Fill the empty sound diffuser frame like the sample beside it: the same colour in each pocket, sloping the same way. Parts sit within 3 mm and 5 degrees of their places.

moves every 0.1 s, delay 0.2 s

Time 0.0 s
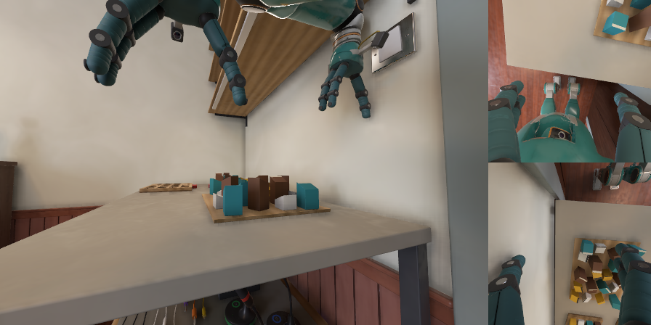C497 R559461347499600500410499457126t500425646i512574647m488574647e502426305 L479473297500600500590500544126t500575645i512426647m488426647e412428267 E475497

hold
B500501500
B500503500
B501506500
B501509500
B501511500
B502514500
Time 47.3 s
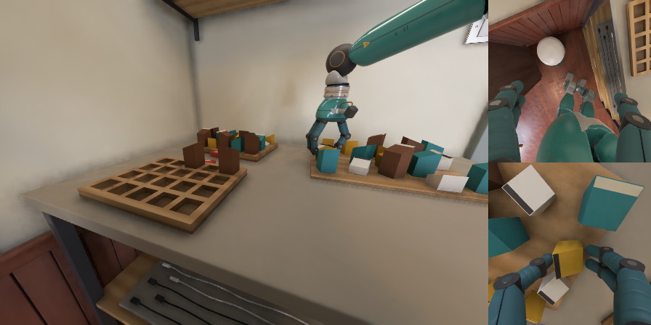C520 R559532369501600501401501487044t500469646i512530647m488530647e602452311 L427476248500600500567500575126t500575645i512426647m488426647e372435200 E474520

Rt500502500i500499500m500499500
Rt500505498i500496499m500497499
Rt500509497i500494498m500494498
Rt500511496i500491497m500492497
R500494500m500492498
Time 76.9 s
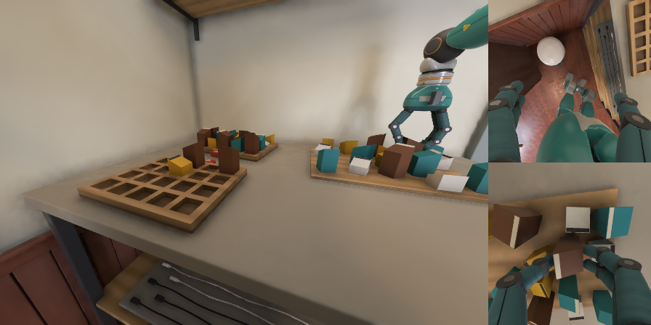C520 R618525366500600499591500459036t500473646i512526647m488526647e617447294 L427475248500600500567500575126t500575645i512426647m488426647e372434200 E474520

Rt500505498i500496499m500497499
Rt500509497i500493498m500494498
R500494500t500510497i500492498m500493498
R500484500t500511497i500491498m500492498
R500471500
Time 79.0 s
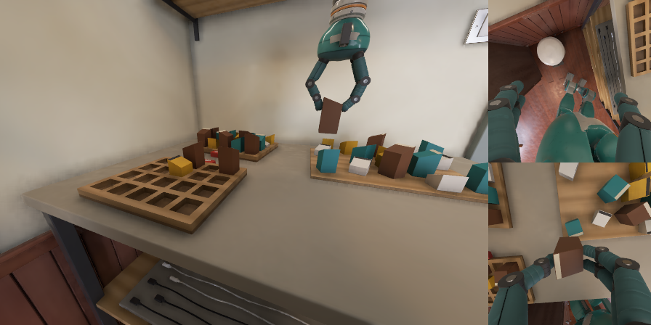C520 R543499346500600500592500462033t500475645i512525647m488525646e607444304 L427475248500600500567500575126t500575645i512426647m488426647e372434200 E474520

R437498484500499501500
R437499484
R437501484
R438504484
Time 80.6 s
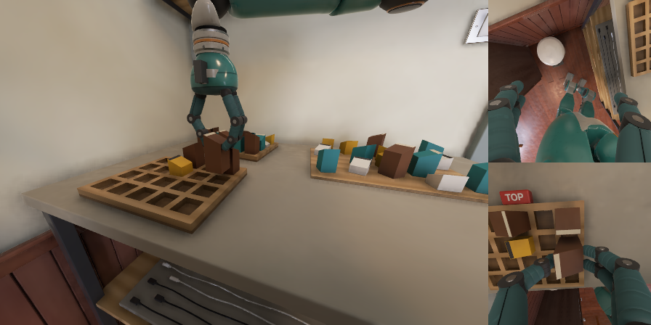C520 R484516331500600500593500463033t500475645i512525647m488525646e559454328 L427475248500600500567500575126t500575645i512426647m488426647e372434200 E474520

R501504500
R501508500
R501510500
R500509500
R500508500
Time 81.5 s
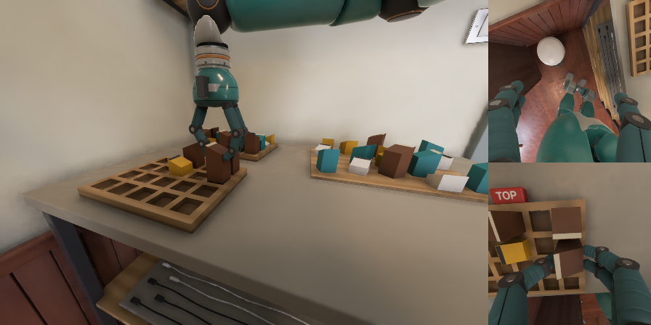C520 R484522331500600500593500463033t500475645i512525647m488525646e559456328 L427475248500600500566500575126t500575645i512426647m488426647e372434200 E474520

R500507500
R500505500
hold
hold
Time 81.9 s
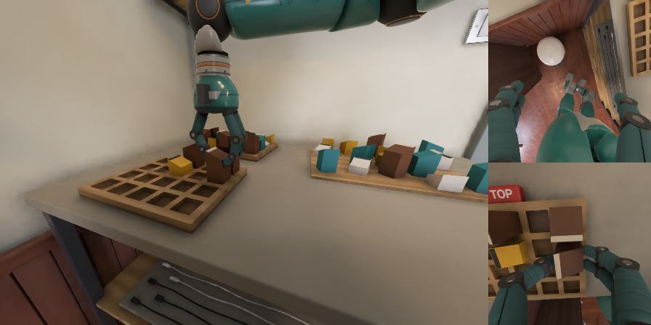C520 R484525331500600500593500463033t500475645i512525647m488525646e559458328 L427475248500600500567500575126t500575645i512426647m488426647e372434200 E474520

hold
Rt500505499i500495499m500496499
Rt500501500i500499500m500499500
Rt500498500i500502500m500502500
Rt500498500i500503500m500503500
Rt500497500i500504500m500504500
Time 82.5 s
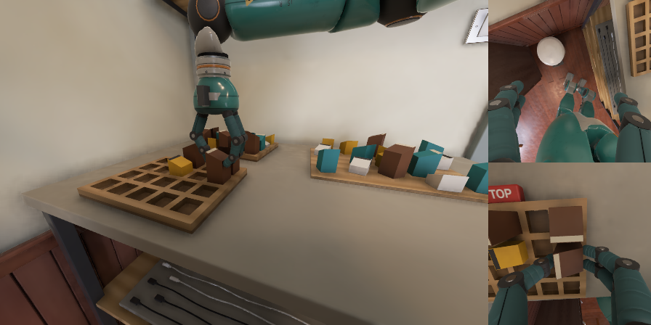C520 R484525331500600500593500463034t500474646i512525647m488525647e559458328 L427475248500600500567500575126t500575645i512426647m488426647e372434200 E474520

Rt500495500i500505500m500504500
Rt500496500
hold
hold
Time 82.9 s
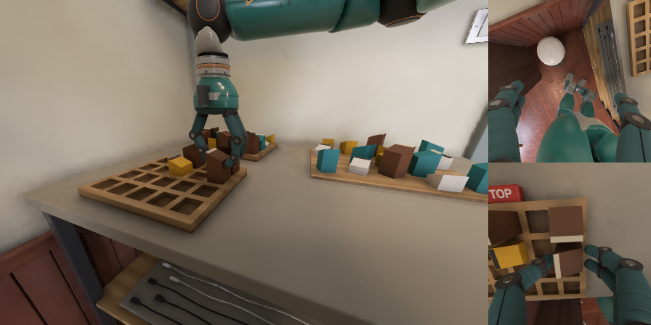C520 R484525331500600500593500463044t500469646i512530647m488530647e559458328 L427475248500600500567500575126t500575645i512426647m488426647e372434200 E474520

hold
R500494500
R500485500
R504475502500501500500
R512468506500504500500i500499500
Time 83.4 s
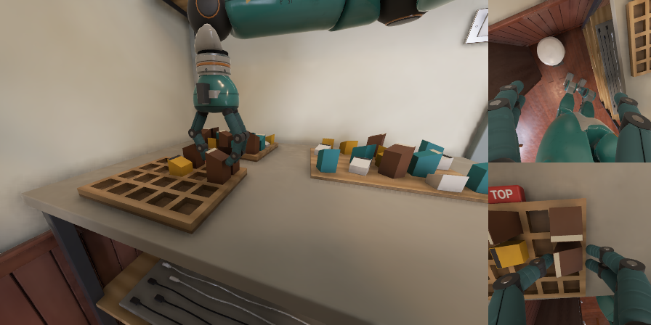C520 R484523331500600500593500463046t500468646i512532647m488531647e559458328 L427475248500600500567500575126t500575645i512426647m488426647e372434200 E474520

R525469515500508500500
R540479523500512500500e536487492
R550487529500515500500e542489489
R554493531500517500500e544492486
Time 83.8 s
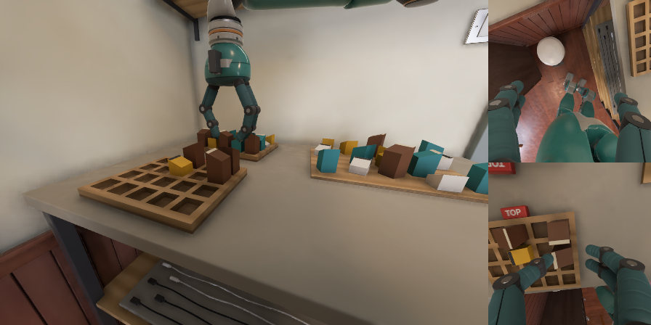C520 R492511335500600500590500456046t500468646i512531647m488531647e564452327 L427475248500600500567500575126t500575645i512426647m488426647e372434200 E474520

R555496531500518500500
R554498531500519500500
R554500530500519499500
R554499531500519499500
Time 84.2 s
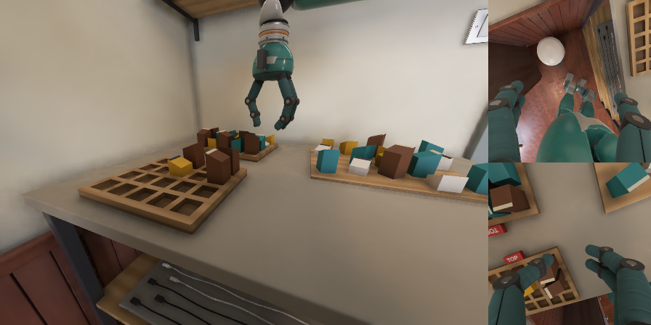C520 R514508348499600500575501434046t500468646i512531647m488531647e583449321 L427476248500600500567500575126t500575645i512426647m488426647e372434199 E474520

R554499531500519499500
R554498531500520500500
R554499531501520500500
R554499530501519499500
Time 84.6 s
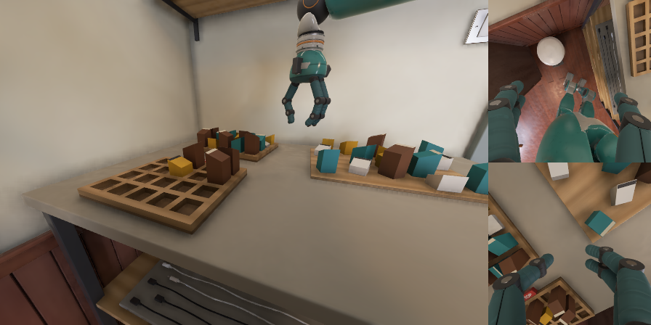C520 R537508362500600499554500416046t500468646i512531647m488531647e595449315 L427476248500600500567500575126t500575645i512426647m488426647e372434199 E474520

R554499530500519499500
R554499531500519500500e503499497
R554501531501518500500
R554502531501517499500
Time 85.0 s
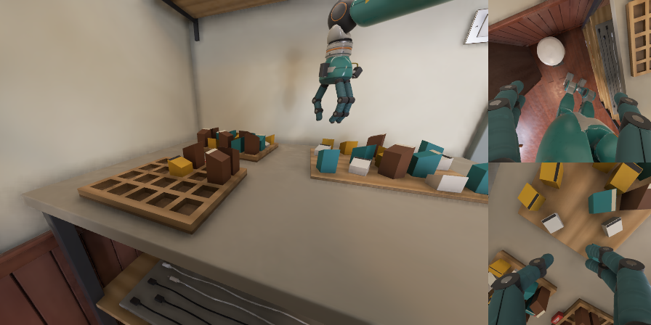C520 R561508375500600499527499404046t500468646i512531647m488531647e600449312 L427476248500600500566500575126t500575645i512426647m488426647e372434199 E474520

R550506528500515499500
R542511524500512499500
R530514517501509499500
R518515510501506499500
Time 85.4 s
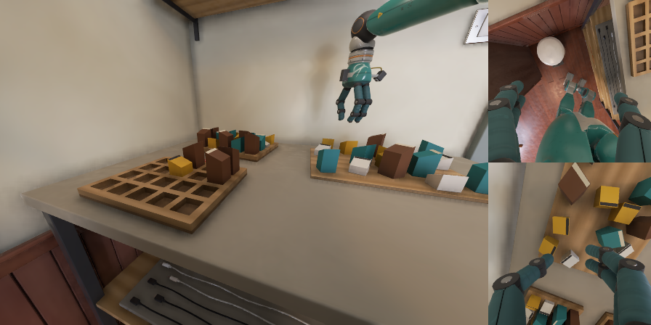C520 R583509387499600499504499400046t500468646i512531647m488531647e598451314 L427475248500600500566500575126t500575645i512426647m488426647e372434199 E474520

R508512505
R502506502
R500501501500500500500
hold
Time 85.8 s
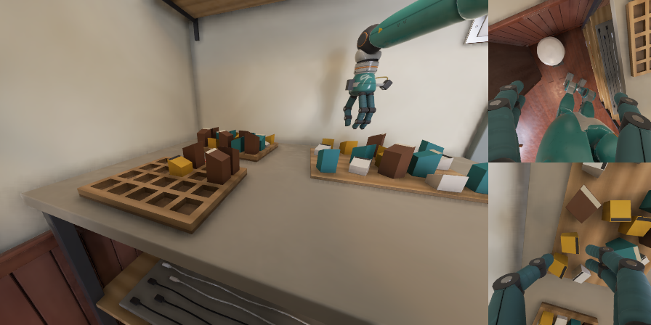C520 R589515391500600500496500400046t500468646i512531647m488531647e594455317 L427475248500600500566500575126t500575645i512426647m488426647e372434200 E474520

hold
R500511500
R500523500
R499529500
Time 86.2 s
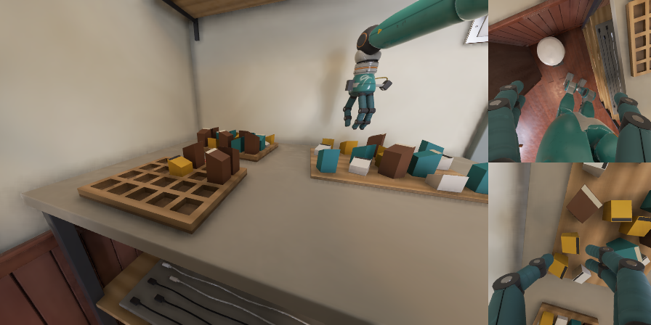C520 R589515392500600500496500400046t500468646i512531647m488531647e594455317 L427475248500600500567500575126t500575645i512426647m488426647e372434200 E474520

R499527500500500501500
R500524500
R500520500
R500514500
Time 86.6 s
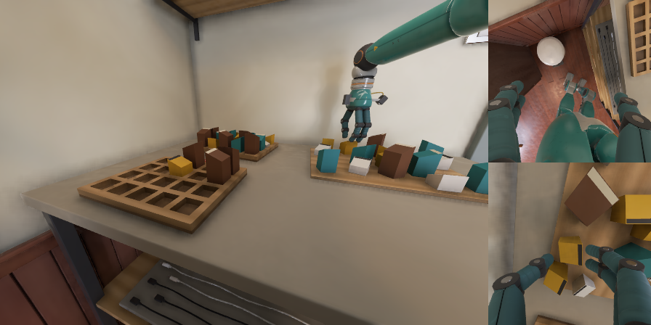C520 R589527392499600500496500400046t500468646i512531647m488531647e594460317 L427475248500600500567500575126t500575645i512426647m488426647e372434199 E474520

R500509500
R500505500
hold
hold
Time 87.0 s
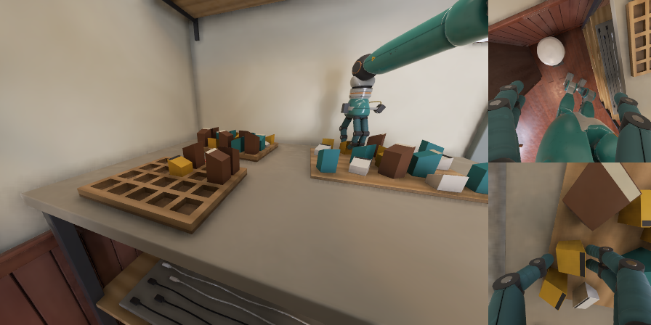C520 R589532392499600500496500400046t500468646i512531647m488531647e594462318 L427475248500600500567500575126t500575645i512426647m488426647e372434200 E474520

Rt500505500i500495500m500496500
Ri500494500m500495500
Rt500506500i500494500m500495500
Rt500506500i500494500m500495500
Rt500501500i500494500m500495500
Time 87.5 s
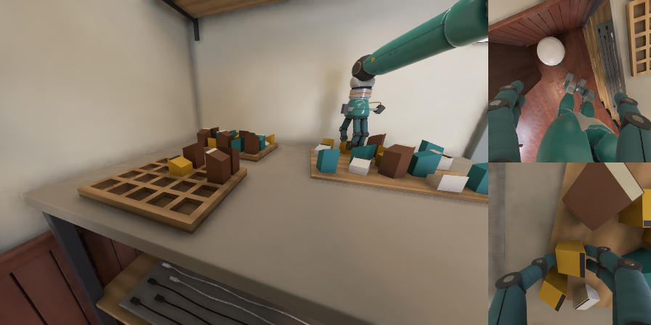C520 R589532392499600500496500400038t500472646i512527647m488527647e594463318 L427475248500600500566500575126t500575645i512426647m488426647e372434200 E474520

Rt500503499i500497499m500499500
Rt500507498i500495498m500496499
Rt500512496i500493497m500494498
R500498500m500493498
R500490500t500511497i500491498m500492498
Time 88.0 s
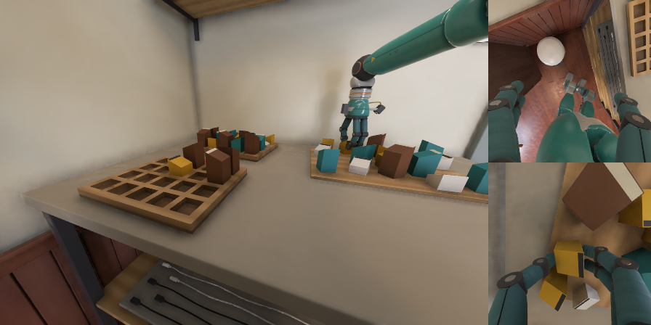C520 R589532392499600500496500400035t500473646i512524647m488525647e594463318 L427475248500600500567500575126t500575645i512426647m488426647e372434200 E474520

R500479500
R500467500
R497459498500498500500
R482460493500488500500
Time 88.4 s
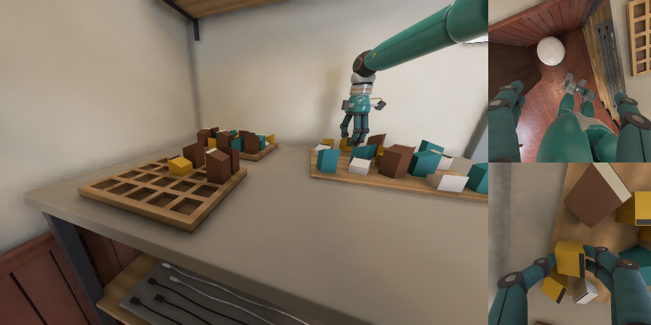C520 R589528392499600500496500400033t500474645i512524647m488525647e594461317 L427475248500600500567500575126t500575645i512426647m488426647e372434200 E474520

R464466487500476500500
R451477482500468500500e504484494 Le500500500
R446487479500465500500e502488497
R445494479499463500500e498494499
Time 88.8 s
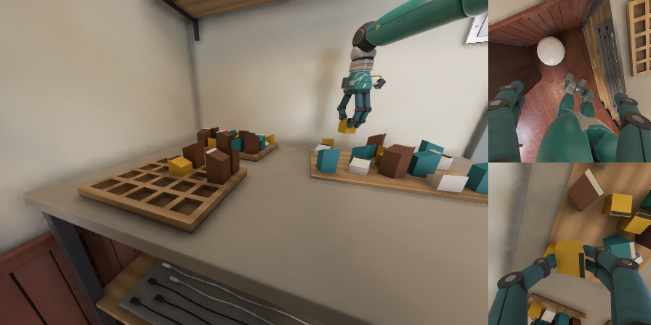C520 R581512389499600500514500401033t500474645i512524647m488525647e596454315 L427475248500600500567500575126t500575645i512426647m488426647e372434200 E474520

R447496480500463500500e494496503
R449498481500463500500
R450498481500463500500
R451498481499463501500
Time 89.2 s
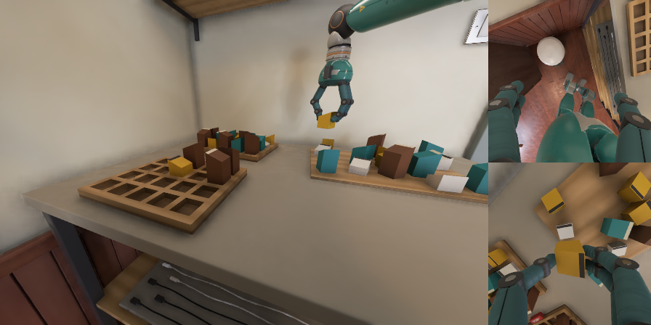C520 R559508380500600500563500422033t500474645i512524647m488525647e596450315 L427476248500600500567500575126t500575645i512426647m488426647e372434200 E474520

R452499482499463501500
R452498482500463500500
R452498482500463500500
R451498482500463501500
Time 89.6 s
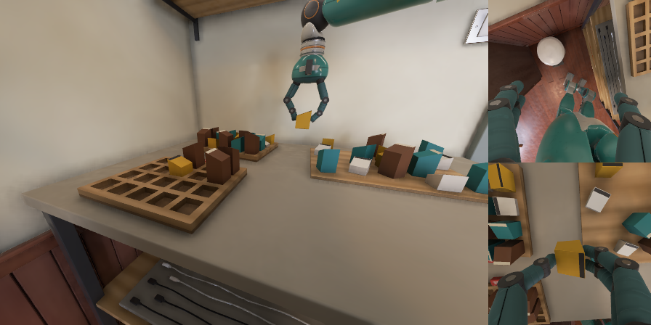C520 R538507372500600500594500467033t500474645i512524647m488525647e590450318 L427475248500600500567500575126t500575645i512426647m488426647e372434200 E474520

R451499482500463501500
R451498481500463500500e471499510
R450498481500463500500e466497510
R448499480500463500500e462501510
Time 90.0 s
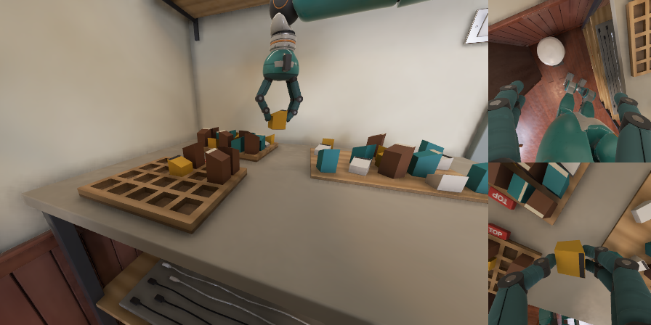C520 R517506364499600500598501522033t500474645i512524647m488525647e580451323 L427475248500600500566500575126t500575645i512426647m488426647e372434200 E474520

R446502480500463500500e459505509
R445504480500464501500e457505507
R447509480500466501500
R459519484500473500500
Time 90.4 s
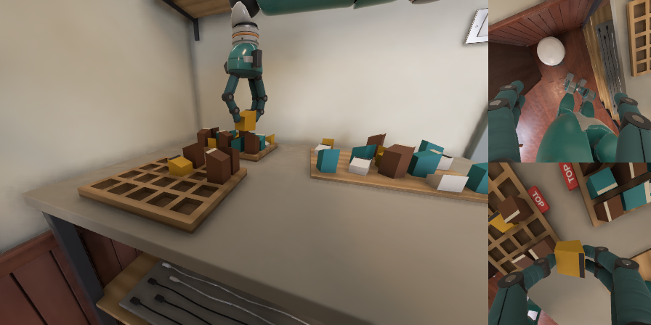C520 R495506355500600500572500570033t500474645i512524647m488525647e564452327 L427475248500600500567500575126t500575645i512426647m488426647e372434200 E474520

R473527489501482500500
R488528495
R497523499500498501500
R500516500
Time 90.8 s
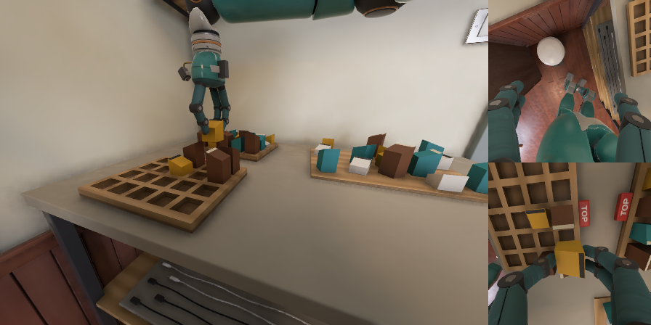C520 R477513348500600500539500592033t500474645i512524647m488525647e550456328 L427475248500600500567500575126t500575645i512426647m488426647e372434200 E474520

R500510500
R500504500500500500500
hold
hold
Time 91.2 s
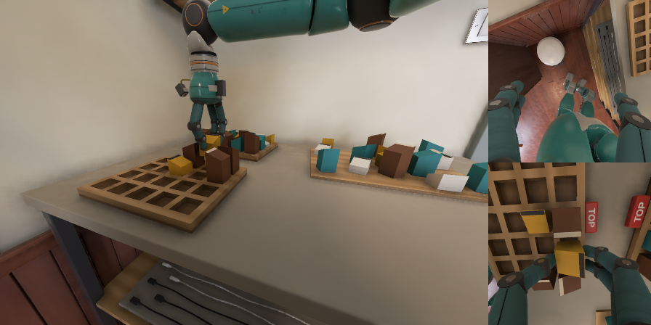C520 R476521348500600500537500593033t500474645i512524647m488525647e549460329 L427475248500600500567500575126t500575645i512426647m488426647e372434200 E474520

R501510499500501500500
R501518499500502500500
R500518499
R499511500
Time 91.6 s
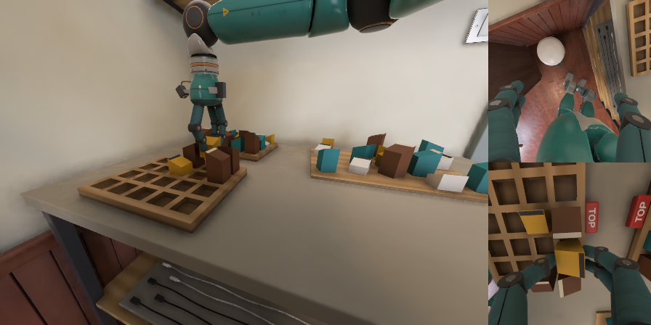C520 R476522348500600500537500593033t500474645i512524647m488525647e549461329 L427475248500600500567500575126t500575645i512426647m488426647e372434200 E474520

R500508500
R501506500
R500505500
R500506500
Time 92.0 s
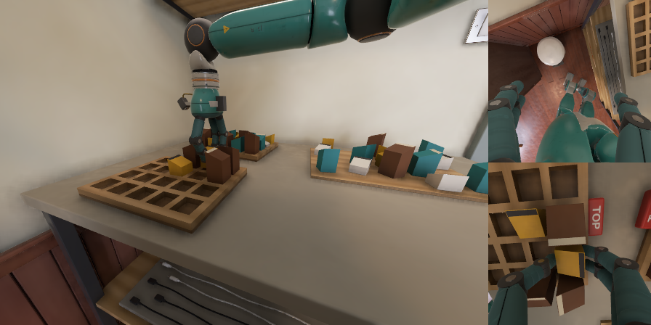C520 R476528348500600500538500592033t500474645i512524647m488525647e549464329 L427475248500600500566500575126t500575645i512426647m488426647e372434200 E474520

R500507500
R500507500
R500505500
hold
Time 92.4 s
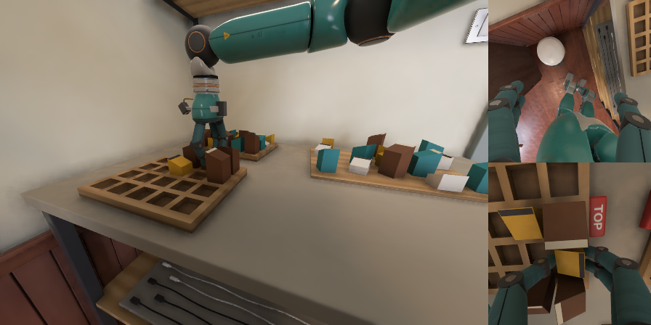C520 R476531348500600500538500592033t500474645i512524647m488525647e549465329 L427475248500600500566500575126t500575645i512426647m488426647e372434200 E474520

hold
Rt500505499i500496499m500496499
Rt500501500i500500501m500500501
Rt500499500i500502500m500502500
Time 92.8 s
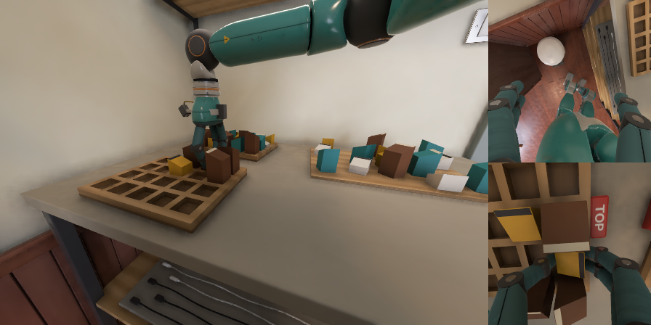C520 R476532348500600500538500592033t500474645i512524647m488525647e549465329 L427475248500600500567500575126t500575645i512426647m488426647e372434200 E474520

Rt500497500i500503500m500503500
Rt500496499i500504499m500504499
Rt500495500i500505500m500504500
Rt500497500i500504500m500503500
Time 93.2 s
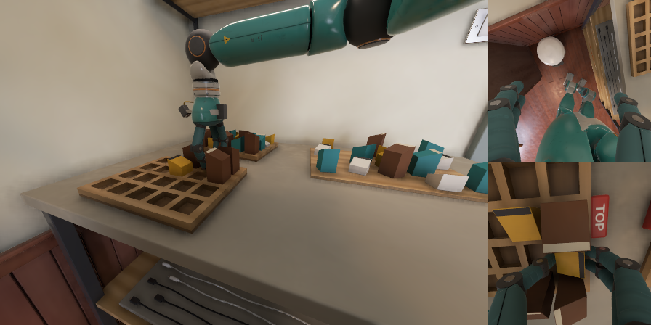C520 R476532348500600500538500592038t500472646i512527647m488527647e549465329 L427475248500600500567500575126t500575645i512426647m488426647e372434200 E474520

hold
R500494500
R500484500
R500472500
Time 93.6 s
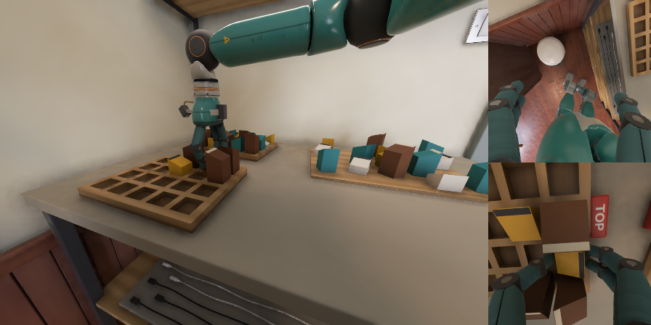C520 R476532348500600500538500592045t500468645i512531647m488531647e549465329 L427475248500600500567500575126t500575645i512426647m488426647e372434200 E474520

R500462500
R511459498500507500500
R531464495500518500500
R549475493500528500500e548480495
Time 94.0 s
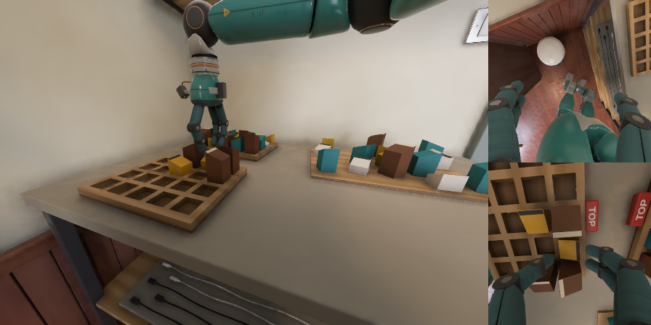C520 R477519347499600500539500592046t500468645i512531647m488531647e549460329 L427475248500600500567500575126t500575645i512426647m488426647e372434200 E474520

R558485491499533500500
R560493490499536500500
R560499490499537499500
R558500491499537499500
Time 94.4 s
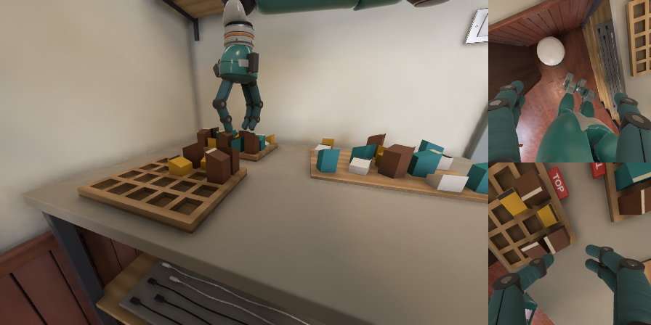C520 R498510344499600500573500568046t500468645i512531647m488531647e568452327 L427475248500600500567500575126t500575645i512426647m488426647e372434199 E474520

R557500491499538500500
R556500491500538500500
R555500491500538499500
R554500492499538499500
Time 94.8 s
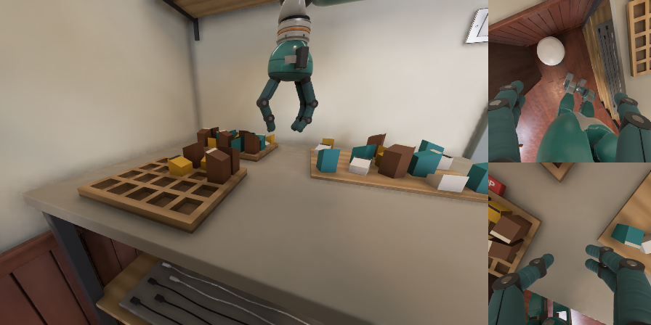C520 R523509340499600500598501519046t500468645i512531647m488531647e591449317 L427475248500600500567500575126t500575645i512426647m488426647e372434199 E474520

R553500492499538500500
R553500491499538500500
R554500491500537500500
R554500492500537500500
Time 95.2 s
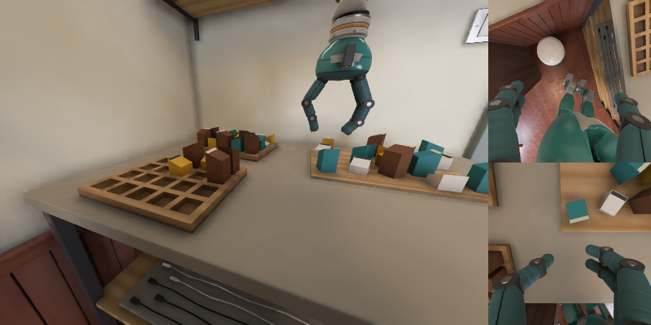C520 R546510337500600500593500463046t500468645i512531647m488531647e609446302 L427475248500600500567500575126t500575645i512426647m488426647e372434199 E474520

R554500492500538499500
R554500492500538499500e519493458
R555500491500537500500
R557500491500537500500
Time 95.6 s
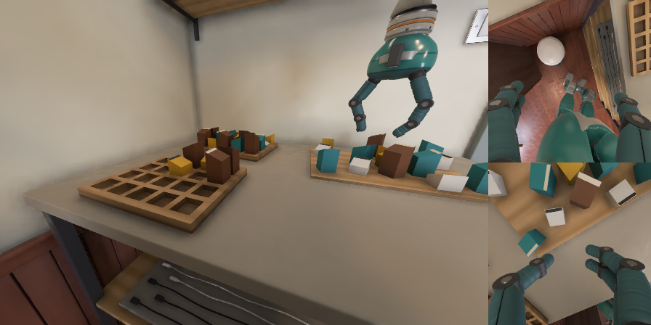C520 R569510333500600500559500419046t500468645i512531647m488531647e621440284 L427475248500600500566500575126t500575645i512426647m488426647e372434199 E474520

R559501490499537500500
R559502491500537500500
R561504491500536499500e504495469
R557508491500533499500e502498476
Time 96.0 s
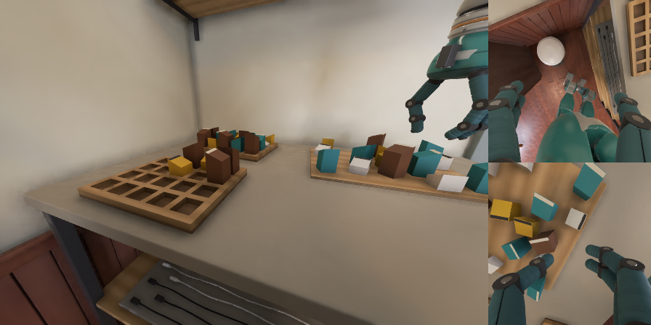C520 R594510329499600500507500400046t500468645i512531647m488531647e627437266 L427475248500600500566500575126t500575645i512426647m488426647e372434199 E474520

R548512492500527500500e501498484
R535514494500520500500e500498492
R520514497500512499500e500499499
R509512498500506499500
